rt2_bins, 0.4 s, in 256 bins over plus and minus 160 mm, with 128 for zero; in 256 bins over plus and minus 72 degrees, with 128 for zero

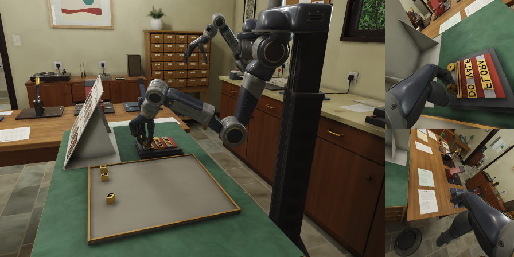R 340 -401 312, 0 0 -100, 97 -26 0, 96, tips 15 -12 123, 21 106 124, 4 106 125, -13 107 122, -28 104 102. L 510 165 49, -5 5 -100, -71 70 7, 19, tips 16 -29 124, 24 -64 125, 5 -63 125, -10 -40 57, -21 -41 52. Base. Camera 297 1156 446, 3 -95 -32, -100 -4 2

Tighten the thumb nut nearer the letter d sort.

0 128 128 128 128 128 128 0 128 128 128 128 128 128 128 128 128 128 128 128 128 128 128 128 128 128 127 128 101 244 127 128 128 128 128 128 128 128 128 128 126 127 128 127 127 128 128 128
